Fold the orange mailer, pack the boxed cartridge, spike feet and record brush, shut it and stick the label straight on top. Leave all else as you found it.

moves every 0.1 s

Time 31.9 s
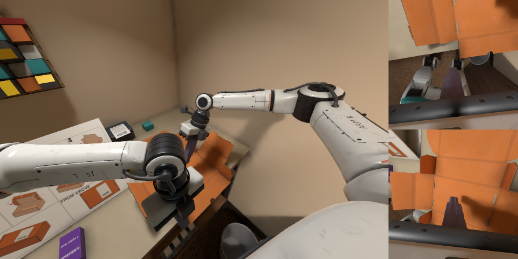C538 R490613340470591473568541561000e577537327 L492608282506600493574500567000e415535270

R467525474494501506500e484515504 L522535501
R470523476495500506500 L517534507e519515507
R482514486497500504500 L509521506e509509503
R494504495 L503507502e501505500
L500501500e500499500
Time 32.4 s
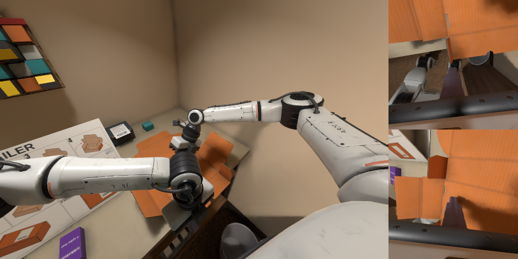C538 R478622330463586466565550558000e571543328 L499622284507599492575500567000e423543273

R501501500 Le500499500
hold
hold
R500512501 L499502502
R500523502 L499504504
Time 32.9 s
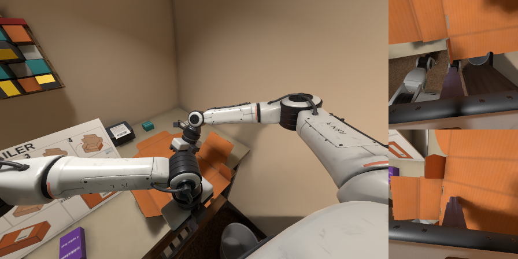C538 R478626331463587466565550558000e570544328 L499622284507599493574500567000e422543273

R500524501 L499505505
R500519501 L498504505
R500514500 L496503506
L493502508
L493497509
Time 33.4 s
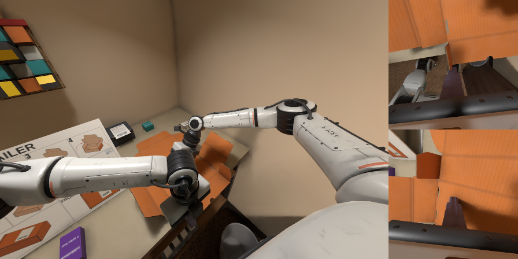C538 R478630331462586466564551557000e569548328 L497624287507599492575500567000e421544273

L493492509
L491490511
L490488512
L489486513
L487486515
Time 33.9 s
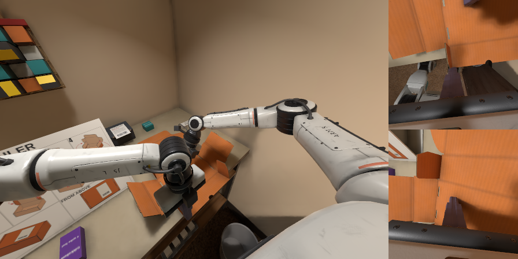C538 R477630332461586467564551557000e569548328 L494617292508599492575500567000e419541272

L485487518
L483489520
L482493521
L481497521
L481501521
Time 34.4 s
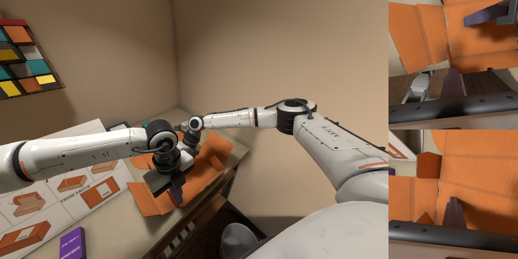C538 R477630332461586467564551557000e569548328 L486613301508599492575500567000e415538271

L481504521
L481507521
L482509520
L488507514
R502509499 L496502504
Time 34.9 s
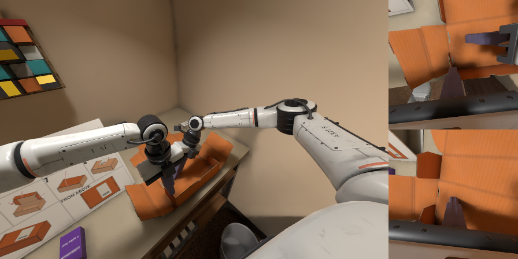C538 R477630332461586467564551557000e569548328 L479615308508599492575500567000e414540270

R499493504 L508495490
R497476511501499498500 L521488479
R496470528507501498500 L530481478503500498500
R498479542513502496500e489479503 L532479488507500496500
R499490550515502495500e486482502 L527482515511499492500
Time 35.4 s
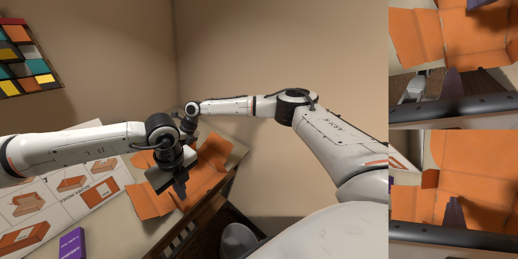C538 R476619345466591478567540562000e566541329 L492606302511599500574492567000e416535270

R499495552516502495500e484488503 L521491539514499489500
R500497553516503495500e483491502 L519506548514500489500
R501498553517503495500e483491501 L520520546513500490500e502510502
R505499553517503494500e484493500 L520527544512499490500e507524502
R510501550517503493500e487495500 L519529544511499491500
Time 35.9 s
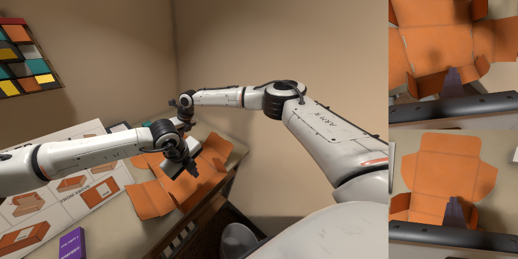C538 R478618374476597508573513567000e557536329 L502614326530593523569463562000e418542271

R522507541513501493500e497498500 L519530543510499492500
R531513530509500494500e507501500 L518527540510499493500
R523510516 L512517524507500495500
R507503505 L504506508
R499500500
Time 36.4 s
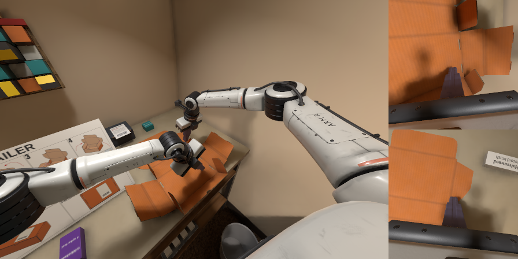C538 R487622385482597519574501567000e558537329 L508623340537587533565450558000e424553272

hold
hold
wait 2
L500501500
hold
hold
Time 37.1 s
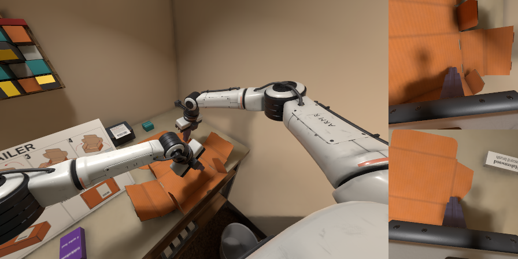C538 R487622385482597519574501567000e558537329 L508623339537587533565450558000e424553272

hold
R501501499500501500500 L499512499
R502502499 L498523499500502500500
R503503499500501500500 L498524500
R504503498500501500500 L499519500
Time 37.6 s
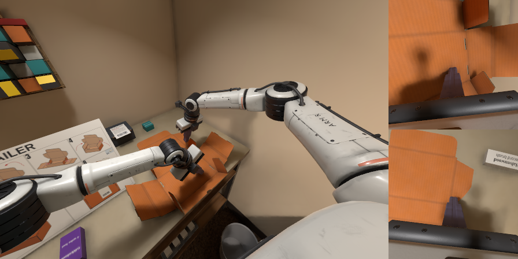C538 R488623384482597519575500566000e559537330 L508630339538586533565450557000e425557271

R505502495500501500500 L499514499
R507502494
R507499493 L499513499
R509496492
R510494491
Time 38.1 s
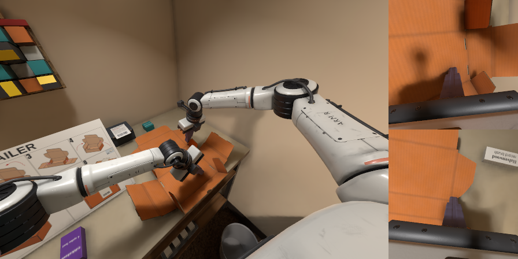C538 R491620382482596521575500566000e564535330 L508630340539586534565448556000e425558271

R510492490
R511490488
R514490486
R515491484 L498513500
R517493483e518490495
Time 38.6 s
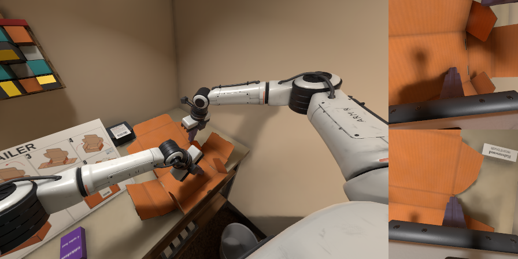C538 R496613375481596521575500566000e572531328 L508630340539586534565449556000e425557271

R518497481
R518500481
R518504481
R518507482
R516511483
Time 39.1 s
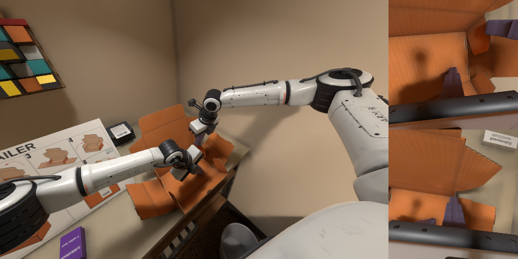C538 R504612366482596521575500566000e583528325 L508630340539586534565448556000e424557271

R513514486 L497510498498498501540
R508512491 L491497489496492501540
R504509497 L483481478494486501540
L480467474495483500540
L482462475495481499539
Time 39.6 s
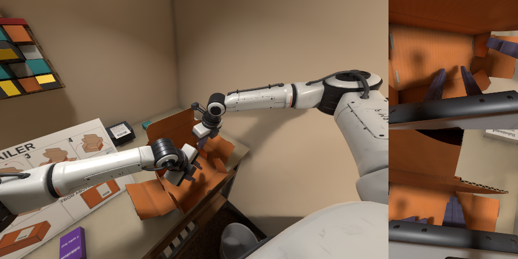C538 R507614363482596520576500566000e586529323 L501620331532588536552453571052e417551270

L483467475493479499500
L483474476492475499500
L485481478491471499500
L486486480490468499500
L487488480490467499500
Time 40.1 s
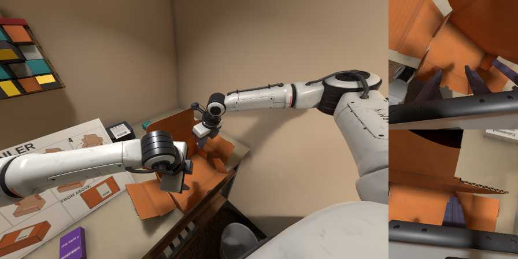C538 R507614363482596520576500566000e586529323 L494609319517592534512463592064e412543269

L486490480490467499500
L487491480490467499500
L488492481491467499500
L490494483491467499500
L491498484490469499500
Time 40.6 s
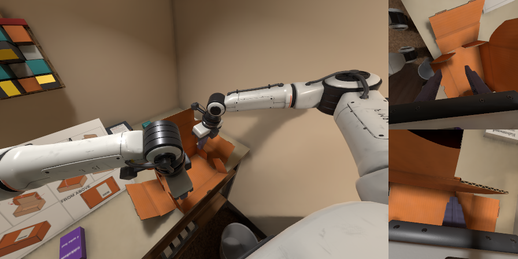C538 R507614363482596520576500566000e586529323 L486604307500598521447482583064e414540270

L492511486493478499500
L493522487496488500500
L496517492
L499507498
hold
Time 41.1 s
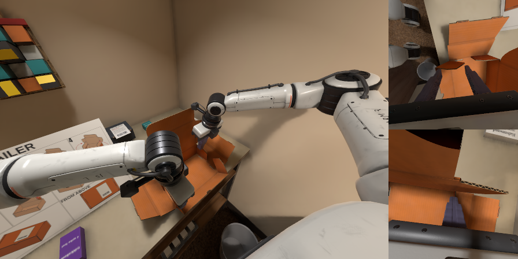C538 R507614363482596520576500566000e586529323 L484610303497599516434486574064e414544269

L500500501500500500500
L500500501
L499501502
L495505507500501499500
L491508513499501498500
L489506516499501495500
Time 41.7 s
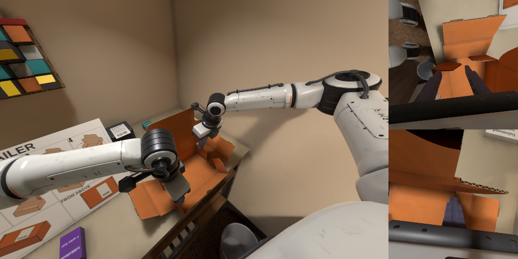C538 R507614363482596520576500566000e586529323 L482611306500599515435489575064e412545269

L487504518499501494500
L486506518500501493500
L487508518500500493500
L487510517500500494500
L488511515500501495500
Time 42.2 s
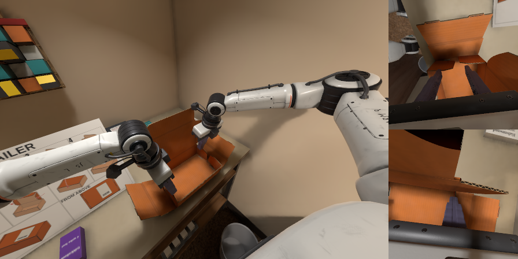C538 R507614363482596520576500566000e586529323 L475613315514598514435498576064e405548264

L491511511500501497500
R502503499499500499540 L494511507500500498500
R509487496496500497540e501491498
R517470495493501494540e503484496 L497508503
R528467501491501492540e505485495
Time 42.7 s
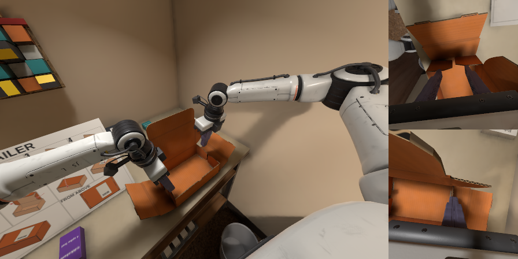C538 R510608361487598515576500565000e587525322 L473614318517598514435501576063e403550262

R539477507489500491540
R545487515490500491540
R545493521492500493524
R542497526495500496500
R539500530e505502498
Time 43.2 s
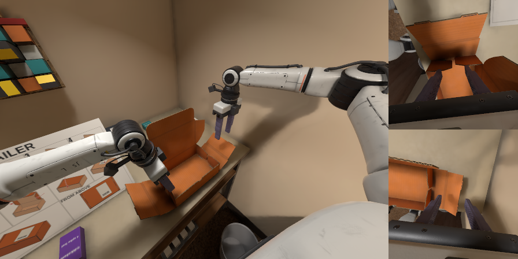C538 R536600371499600500576501565064e590525321 L473614318517598514435500576063e403550262

R537505532e503503499
R533512530e500505501
R521528519
R507539508
R500528502
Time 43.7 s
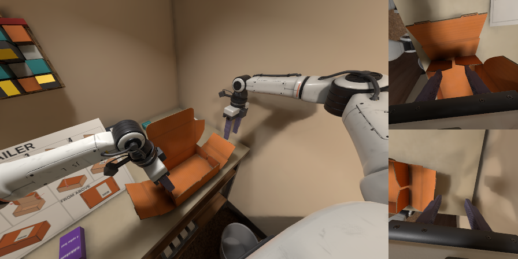C538 R547612381500600499576501565064e590529321 L473614318517598514435500576063e403550262

R499510501
hold
hold
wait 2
R499502502
hold
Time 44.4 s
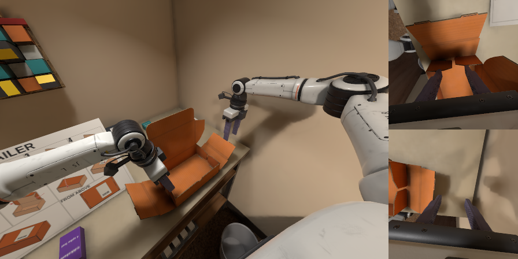C538 R547613381500600500576500565064e590530321 L473614318517598514435500576063e403550262

hold
hold
R493498494
R485493487500501500500
R477483482
